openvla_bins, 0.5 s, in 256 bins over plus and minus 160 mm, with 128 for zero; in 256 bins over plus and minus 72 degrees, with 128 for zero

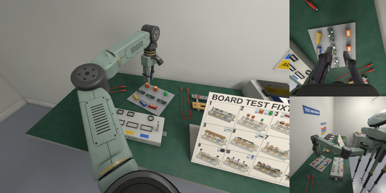R 27 -114 703, 1 74 67, 69 -49 53, 33. Base. Head -3 43. Camera 533, 0 -73 -68

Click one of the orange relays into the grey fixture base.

126 114 174 128 118 120 69 128 128 128 128 128
